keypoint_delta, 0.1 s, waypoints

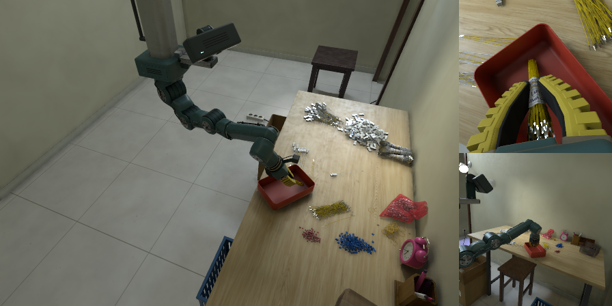R 230 870 694, 57 82 7, 11 0 -99, 9. Base. Camera 919, -2 71 70, 100 2 0

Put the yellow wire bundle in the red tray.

R503503502487508502489507493 B500499500
